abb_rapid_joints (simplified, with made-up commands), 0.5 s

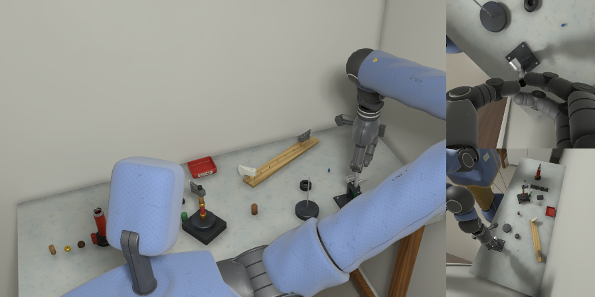R joints 17 126 -21 119 -71 29 157, 441 -683 168, 1 1 -100, 71 -71 0, 0, tips 0 -12 158, 15 14 161, -15 0 154. Torso joints 542. Base. Camera -548 7 1211, 74 -21 -64, -32 -95 -5
MoveAbsJ [17.4,126.2,-20.9,119.2,-71.3,29.5,157.2], v10, fine, tool0;
g_MoveTo 0.0;
Set_thumb [0.0,-12.0,158.0];
Set_index [15.2,14.0,160.9];
Set_middle [-15.2,0.5,154.3];
Set_torso [542.5];
Set_base [0.0,0.0,0.0];

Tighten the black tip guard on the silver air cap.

MoveAbsJ [17.6,125.9,-20.8,119.3,-71.9,28.9,161.6], v10, fine, tool0;
Set_thumb [0.0,-12.8,158.4];
Set_index [15.2,14.5,161.6];
Set_middle [-15.2,0.5,155.3];
Set_base [0.0,-0.1,0.0];
